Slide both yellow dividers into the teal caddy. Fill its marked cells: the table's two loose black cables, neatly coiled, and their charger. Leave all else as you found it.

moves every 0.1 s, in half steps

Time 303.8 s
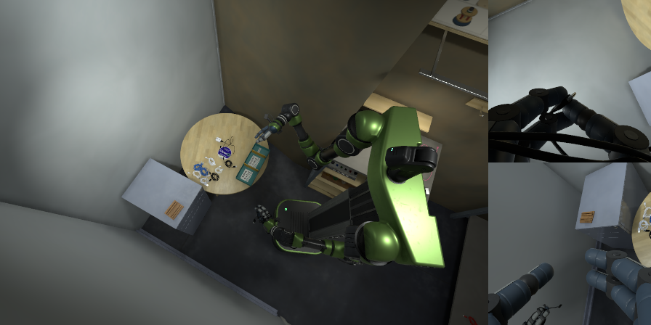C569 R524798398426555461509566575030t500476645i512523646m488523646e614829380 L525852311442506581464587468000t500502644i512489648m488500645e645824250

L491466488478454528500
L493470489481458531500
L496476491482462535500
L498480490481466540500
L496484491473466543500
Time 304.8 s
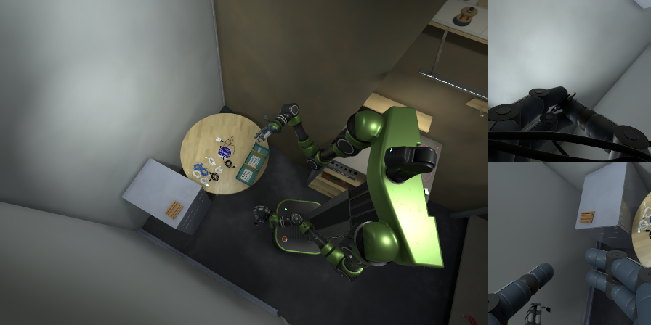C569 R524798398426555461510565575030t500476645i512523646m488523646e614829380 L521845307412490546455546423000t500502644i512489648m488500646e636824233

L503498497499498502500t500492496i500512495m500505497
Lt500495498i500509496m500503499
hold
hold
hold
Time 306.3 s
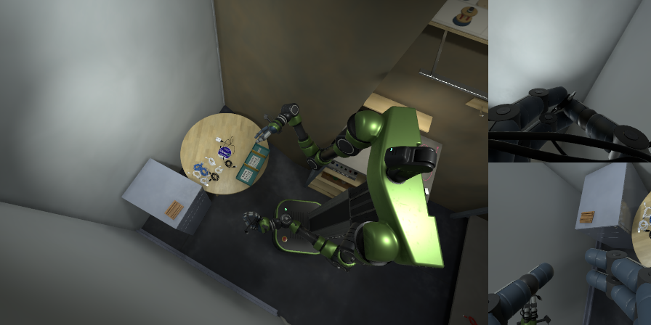C569 R524798398426555461510565575030t500476645i512523646m488523646e614829380 L504844297408480533462526411000t500503645i512489648m488499646e631827244

L448494463488482517500t500490495i500513495m500507496
L475496479t500489494i500514494m500508496
Lt500490495i500513495m500507497
Lt500495497i500509496m500503498
hold
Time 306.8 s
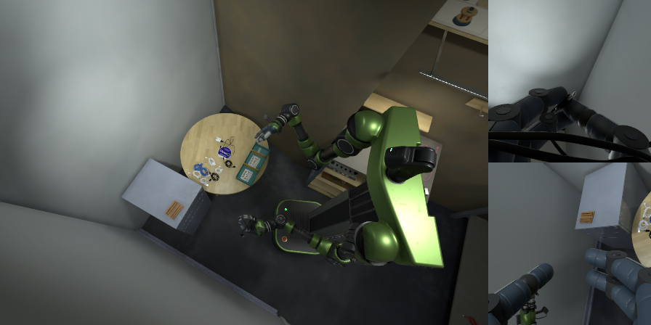C569 R524798398426555461509565575030t500476645i512523646m488523646e614829380 L499843293407476529466520408000t500503645i512489648m488499646e627829249

Lt500495498
L502500500t500494498
B502498497
B510491490
B521482479
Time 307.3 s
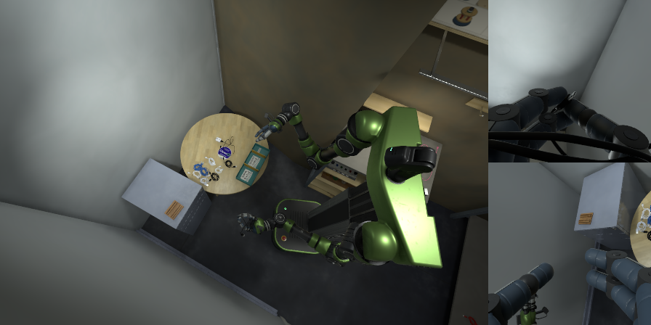C569 R524798399425555462510565575030t500476645i512523646m488523646e614829382 L499843295408475530465521409000t500503645i512489648m488499646e625829251

B532472468
B539464458
B545458452
B547456450
B546457451
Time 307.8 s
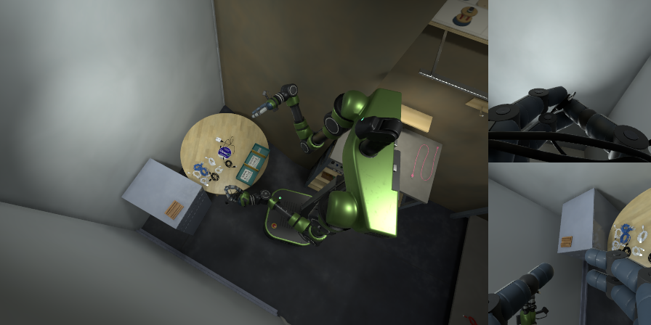C569 R520798437421555473521565573030t500476645i512523646m488523646e607829405 L480844338413476543452520415000t500503645i512489648m488499646e599829274

B542460455
B536466461
B528474470
B517485481
hold
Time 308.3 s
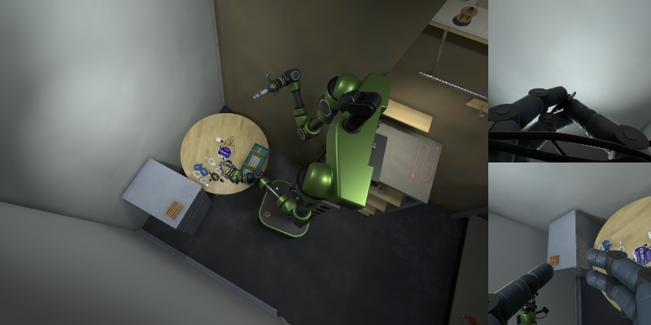C569 R523799470418555483530566569030t500476645i512523646m488523646e605829426 L470844377419476553442520421000t500503645i512489648m488499646e581829297

hold
hold
hold
hold
hold
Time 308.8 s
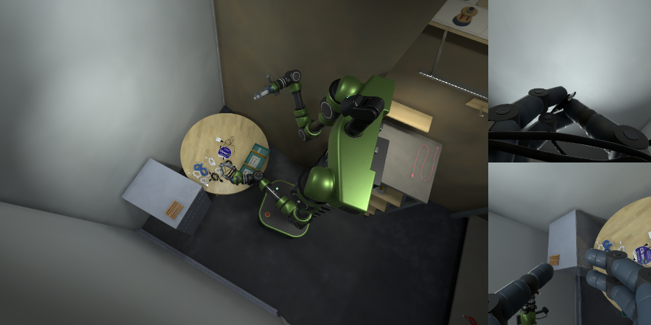C569 R524798468418555484530565569030t500476645i512523646m488523646e605829426 L471843375419475553442521421000t500503645i512489648m488499646e580829297

hold
hold
hold
hold
hold
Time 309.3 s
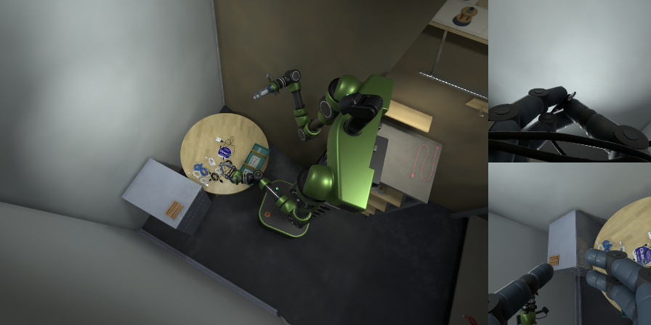C569 R523798468418555484530565569030t500476645i512523646m488523646e605829426 L470843375419476553442520421000t500503645i512489648m488499646e580829297

hold
hold
hold
R501500498 L502500500
R503504497e500506500 L503504497e500506500
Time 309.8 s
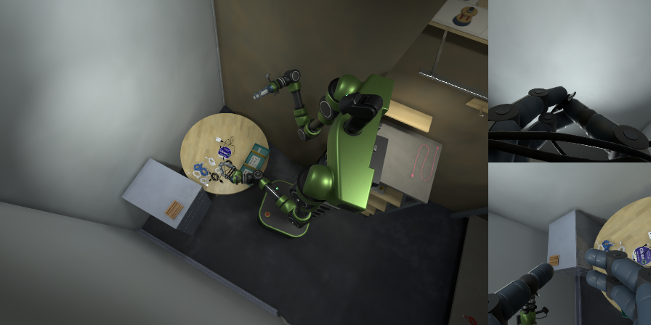C569 R523798469418555484530566569030t500476645i512523646m488523646e605829426 L470844375419476553442520421000t500503645i512489648m488499646e580829297

R503512497e500514500 L503512497e500514500
R503522497e500524500 L503522497e500524500
R501530498e500534500 L501532498e500534500
R501540498e500542500 L500540498e500542500
R501546498e500548500 L500548498e500550500
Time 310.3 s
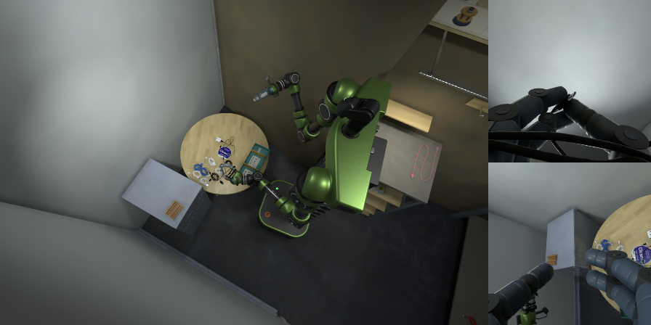C569 R523804469418555484530565569030t500476645i512523646m488523646e605834426 L470850375419476553442520421000t500503645i512489648m488499646e580834297

R501554498e500552498 L501554498e499552502
R501560498e503554495 L501562498e499554502
R501564498e503554493 L501562498e497554503
R501558498e501554498 L502558500e499554502
R501552498e500554500 L502552500e500554500
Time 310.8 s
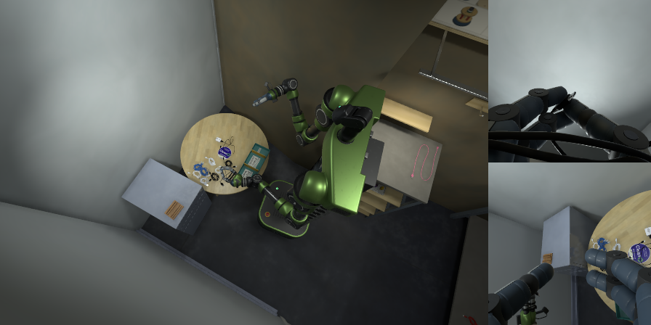C569 R523817469418555484530566569030t500476645i512523646m488523646e605845425 L470862375419476553442520421000t500503645i512489648m488499646e580845297

R501552498e500554500 L502552500e500554500
R501554498e500554500 L501552498e500554500
R503552497e500554500 L501550498e500554500
R503552497e500554500 L501552498e500554500
R503552497e500554500 L501554498e500554500
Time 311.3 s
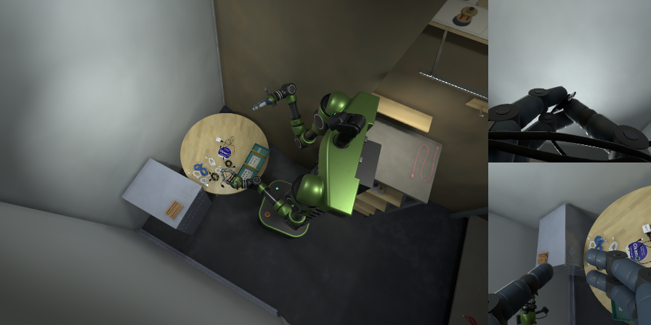C569 R523828468418555484530565569030t500476645i512523646m488523646e605856425 L470874375419476553442520421000t500503645i512489648m488499646e580856297

R502552500e499554502 L501552498e500554500
R502554500e500554500 L501554498e500554500
R502552500e499554502 L502552500e500554500
R501550498e499554502 L502552500e500554500
R501552498e500554500 L502552500e500554500
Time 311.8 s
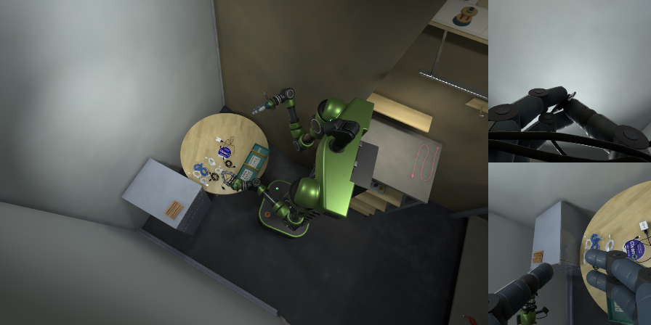C569 R523840469418555484530565569030t500476645i512523646m488523646e605868425 L470885375419476553442520421000t500503645i512489648m488499646e580867297

R501552498e500554500 L501552498e500554500
R501552498e500554500 L501552498e500554500
R501550498e499554502 L501550498e500554500
R501552498e500554500 L501554498e500554500
R501552498e500554500 L501552498e500554500
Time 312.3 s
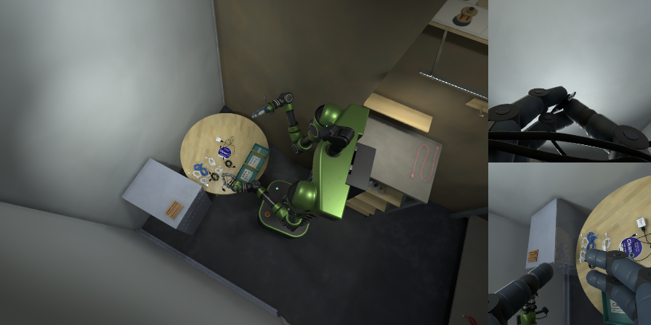C569 R523851469418555484530565569030t500476645i512523646m488523646e605879425 L471896375419476553442520421000t500503645i512489648m488499646e580879297

R501552498e500554500 L501552498e500554500
R501552498e500554500 L500552500e498554500
R502552500e499554502 L500552500e500554500
R502552500e500554500 L500554500e498554500
R502554500e500554500 L501554498e500554500
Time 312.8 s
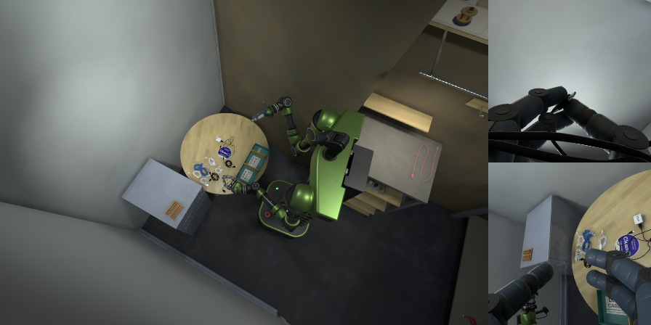C569 R523862469418555484530566569030t500476645i512523646m488523646e605890425 L470908375419476553442520421000t500503645i512489648m488499646e580890298

R501554498e500554500 L501554498e500554500
R501554498e500554500 L501554498e500554500
R501552498e500554500 L502552500e500554500
R501550498e499554502 L502550500e500554500
R501550498e499554502 L502550500e500554500
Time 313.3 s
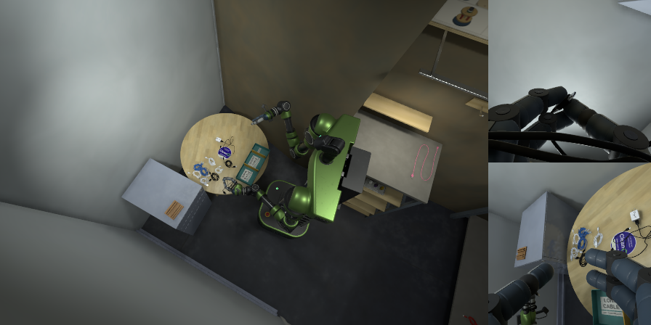C569 R523873469418555484530566569030t500476645i512523646m488523646e605902425 L470918375419476553442520421000t500503645i512489648m488499646e580901297

R501550498e499554502 L501552498e500554500
R501552498e500554500 L501554498e500554500
R502552500e500554500 L501552498e500554500
R502554500e500554500 L501554498e500554500
R502554500e500554500 L500552500e500554500
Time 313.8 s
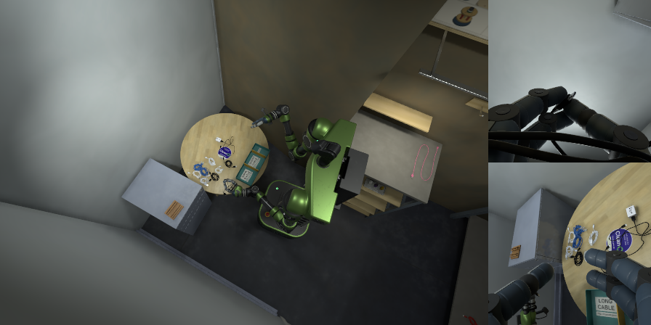C569 R523885469418555484530565569030t500476645i512523646m488523646e605913425 L471930375419476553442520421000t500503645i512489648m488499646e580913297

R501548498e499554502 L500548500e500554500
R501542498e497552507 L500540500e501554498
R501532498e496544507 L501532498e501544498
R501524498e497532505 L501524498e501532498
R501514498e499518502 L501516498e500518500
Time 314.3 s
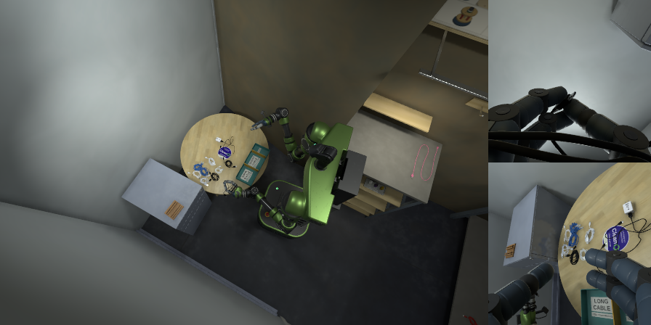C569 R523892468418555484530566569030t500476645i512523646m488523646e605923426 L470938375419476553442520421000t500503645i512489648m488499646e580923297

hold
hold
hold
L534510529498508499500
L567520556497518497500
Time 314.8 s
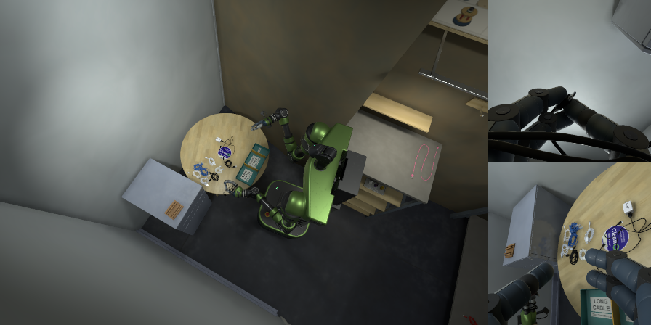C569 R523893468418555484530565569030t500476645i512523646m488523646e605924426 L471939376419476554441520422000t500503645i512489648m488499646e580924297

L593530581495526497500
L600532585497528497500t500493497i500510496m500504498
L601534587495528497500t500492496i500511496m500505498
L601532587495528495500t500491495i500513495m500507497
R500498500 L601532589495528497500t500489494i500514494m500508496
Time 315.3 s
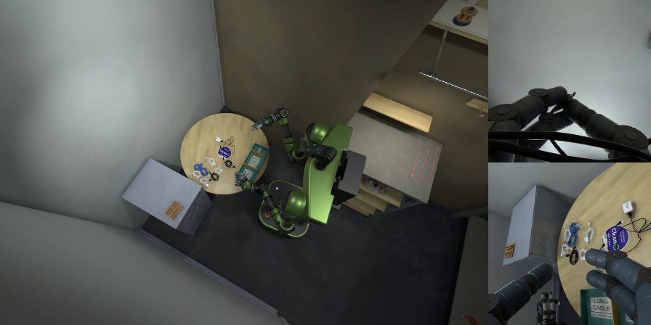C569 R523893468418555484530565569030t500476645i512523646m488523646e605924426 L494946396431481570427520434000t500502644i512489648m488499646e577924294

L601532589495528497500t500488494i500515494m500509496
L601532589495528497500t500487493i500516493m500510495
L601532589495528495500
L601532589495530495500
L596530584495528495500
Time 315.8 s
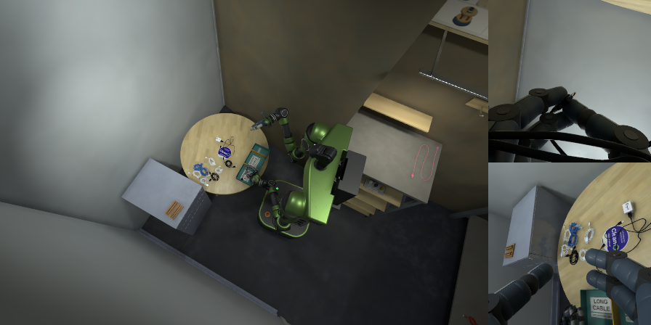C569 R523893469418555484530565569030t500476645i512523646m488523646e605924426 L513953413444484581418520447000t500502644i512489648m488500646e571925298

L567520558497520497500
L536510531
hold
Lt500492496i500512495m500506497
Lt500495498i500509496m500503499
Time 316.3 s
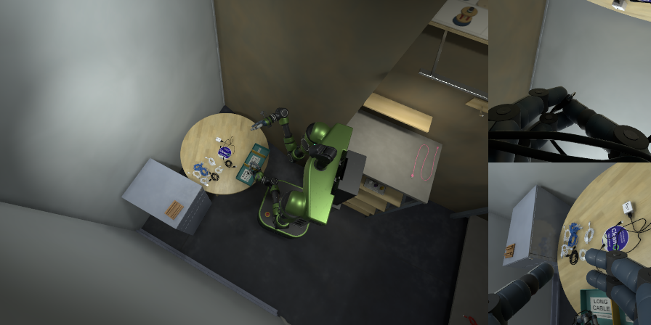C569 R523893469418555484530565569030t500476645i512523646m488523646e605924426 L522955421451486586414521454000t500502644i512489648m488500646e570925302

hold
hold
hold
hold
hold
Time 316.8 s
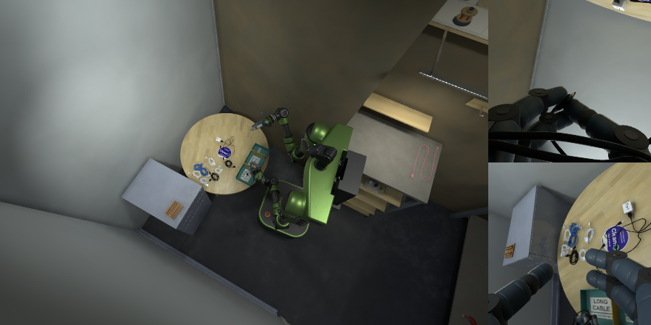C569 R523893469418555484530566569030t500476645i512523646m488523646e605924426 L522955421451486586414521454000t500503645i512489648m488499646e570925302

hold
hold
hold
hold
hold
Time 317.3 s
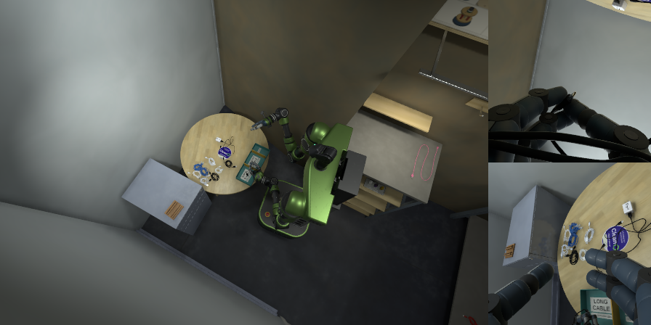C569 R523893469418555484530566569030t500476645i512523646m488523646e605924426 L522955421451486586414521454000t500503645i512489648m488499646e570925302

L497508497486500493500
L491518496474500486500
L488526493462500478500
L488528493460500477500
L490528494457502475500
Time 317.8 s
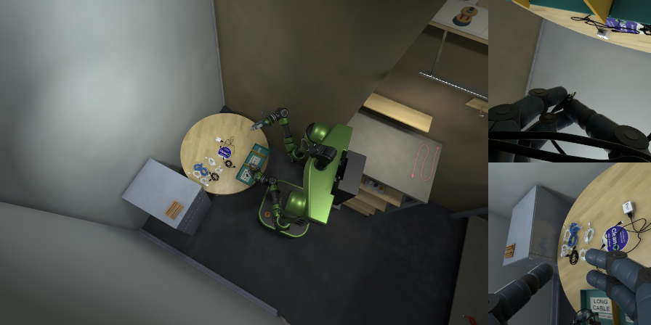C569 R523893469418555484530566569030t500476645i512523646m488523646e605924426 L520960420451507587416521450000t500503645i512489648m488499646e571925299

L489528496458502477500
L491528496458502477500
L491528498458500477500
L494528499456500478500
L494528501456502480500
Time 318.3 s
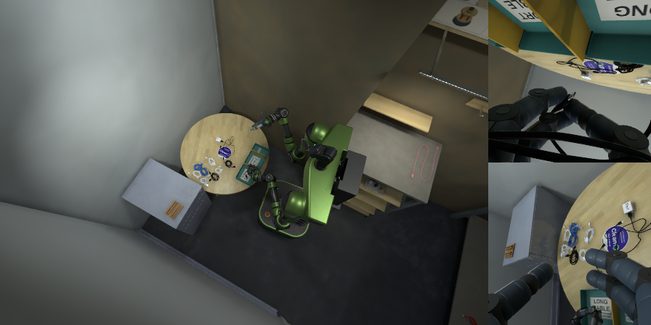C569 R523893469418555484530566569030t500476645i512523646m488523646e605924426 L518967420456544578419518444000t500503645i512489648m488499646e571925301

L496528501456502480500t500493497i500511496m500505498
L496528499456502480500t500494497i500510496m500503498
L496528499456502480500m500504498
L496528499456504480500m500503498
L495526497456504480500
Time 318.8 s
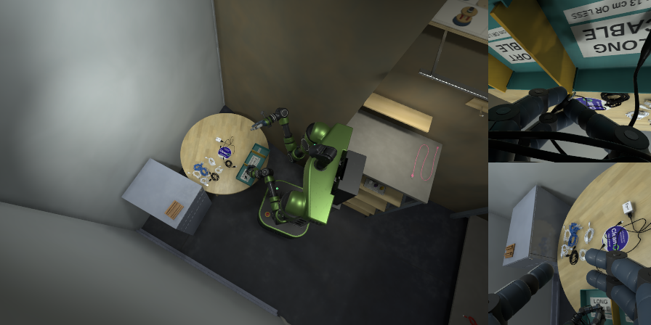C569 R523893469418555484530566569030t500476645i512523646m488523646e605924426 L517975419466572561420511441000t500503645i512489648m488499646e569925311

L497524497456506480500m500504498
L497524495456506480500
L498526492456506480500
L498524492456508480500
L498524490456508480500
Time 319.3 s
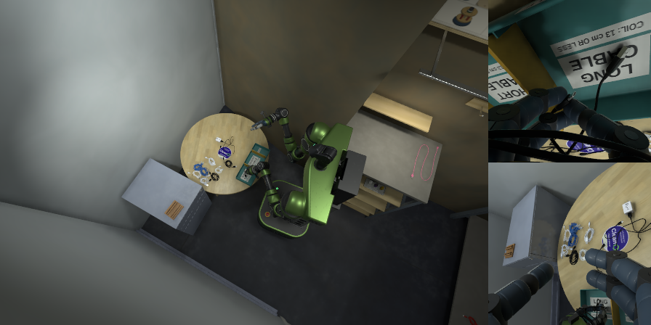C569 R523893469418555484530566569030t500476645i512523646m488523646e605924426 L516980418479590539419506442000t500503645i512489648m488499646e566924323

L497522488456508480500
L497522486456508480500
L497520486458508479500
L497520488460508479500
L498512490472506486500
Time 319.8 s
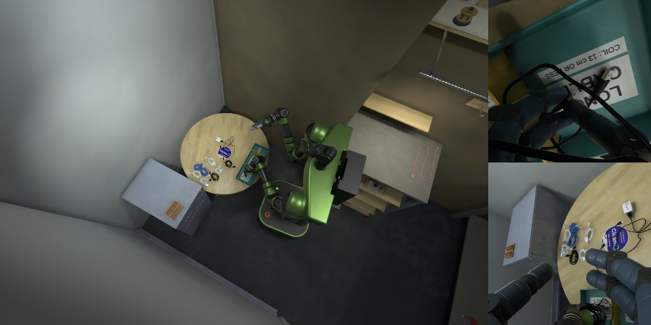C569 R523893469418555484530566569030t500476645i512523646m488523646e605924426 L516986415496600507415500447000t500503645i512489648m488499646e561921337

hold
L501500496495502497500
hold
hold
hold
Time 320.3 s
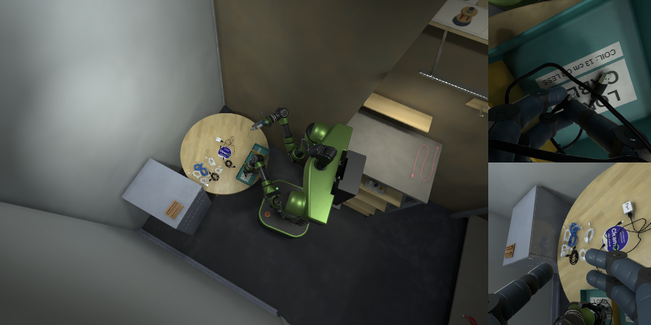C569 R523893469418555484530566569030t500476645i512523646m488523646e605924426 L516986414499600503415500448000t500503645i512489648m488499646e559919340

hold
hold
hold
L495500495500510500500
L492500492500522500500
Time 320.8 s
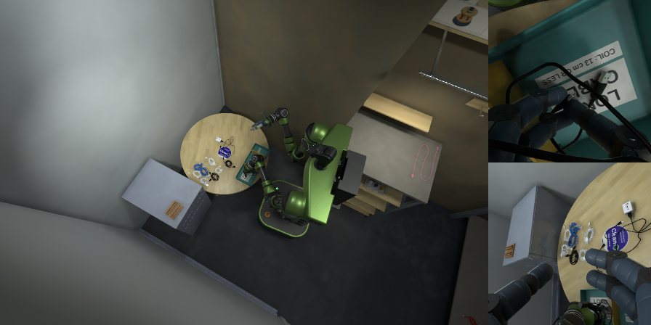C569 R523893469418555484530566569030t500476645i512523646m488523646e605924426 L516986414499600503413500450000t500503645i512489648m488499646e559920340

L488500491498532500500
L487500489498534500500
L488500491500534500500
L489502488500534500500
L489500488500534500500
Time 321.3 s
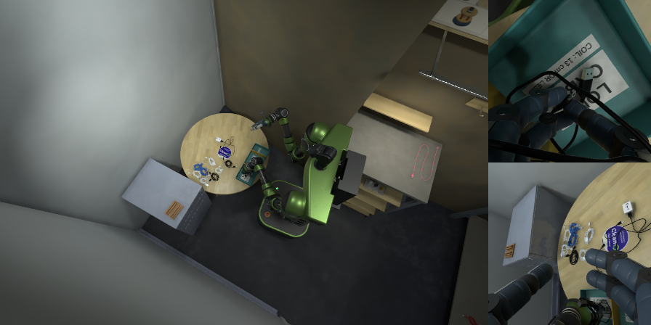C569 R523893469418555484530566569030t500476645i512523646m488523646e605924426 L513987412500600502404500473000t500503645i512489648m488499646e560921336

L487500489499534502500
L487500487498534500500
L487500489498534500500
L489500488500534500500
L489500488500534500500
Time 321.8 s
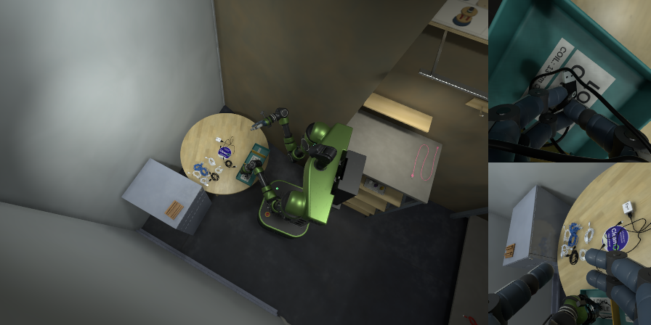C569 R523893469418555484530566569030t500476645i512523646m488523646e605924426 L510987410500600501400500497000t500503645i512489648m488499646e561922331

L487500489500534500500
L487500489500532500500
L492500492500522500500
hold
hold
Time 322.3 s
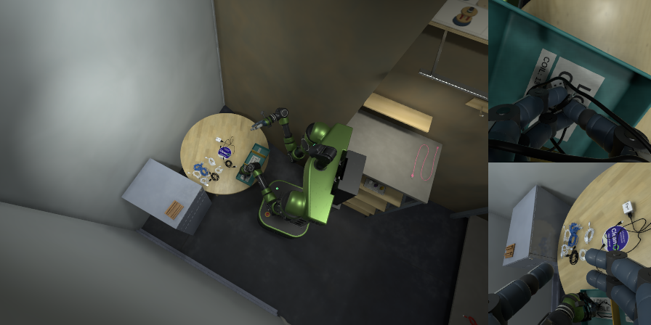C569 R523893469418555484530566569030t500476645i512523646m488523646e605924426 L508987408500600500401500514000t500503645i512489648m488499646e561923327

hold
hold
hold
hold
hold
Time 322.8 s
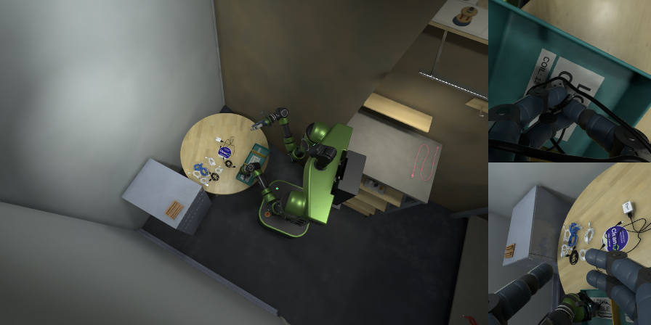C569 R523893469418555484530566569030t500476645i512523646m488523646e605924426 L508987408500600500401500514000t500503645i512489648m488499646e562923327

hold
hold
hold
L500498502500512500500
L501498504500524500500
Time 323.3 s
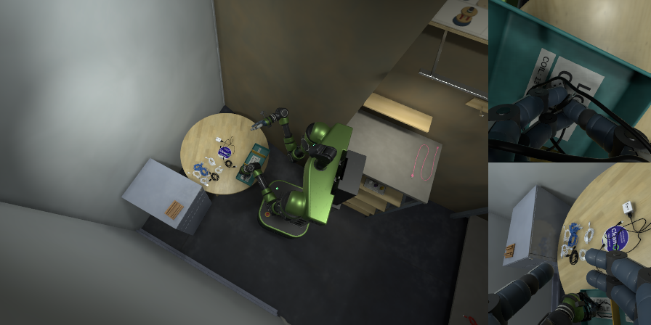C569 R523893469418555484530566569030t500476645i512523646m488523646e605924426 L508987408500600500401500516000t500503645i512489648m488499646e562923327

L502498508500532500500
L502498508500536500500
L500498508500536502500
L500498508500536502500
L502500508500536500500
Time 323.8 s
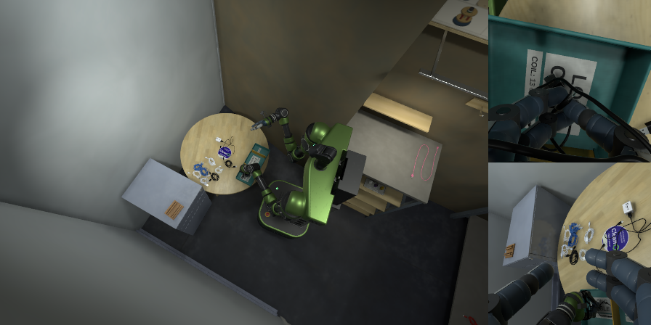C569 R523893469418555484530566569030t500476645i512523646m488523646e605924426 L508987410500600500408500540000t500503645i512489648m488499646e562924326

L502498508500536500500
L502498508502536500500
L500498508502534500500
L501498504502524500500
L500498502
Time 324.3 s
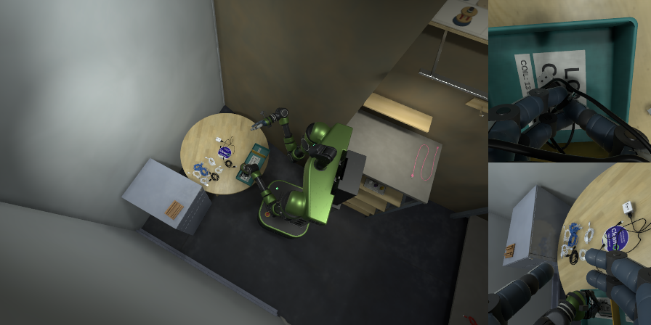C569 R523893469418555484530566569030t500476645i512523646m488523646e605924426 L509987412500600500421500561000t500503645i512489648m488499646e562924325

hold
hold
hold
hold
hold
